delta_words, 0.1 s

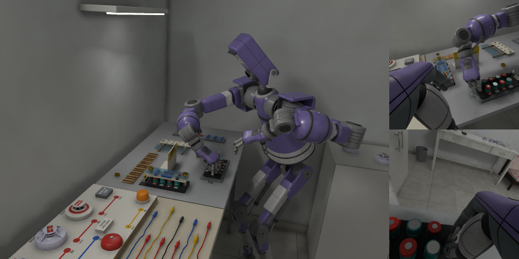R 125 713 1383, 17 96 22, 82 -2 -57, 9, tips 15 30 125, 15 63 126, 7 44 64, -10 42 57. L 258 520 1205, 11 91 41, 97 0 -25, 96, tips 15 12 123, 21 -106 124, 4 -106 125, -13 -107 122. Base. Camera 1582, 2 35 94, 100 -5 0

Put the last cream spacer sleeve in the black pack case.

R right 0 open 2t500499500i499502500m500499506r500498507 L right 0 B500500500
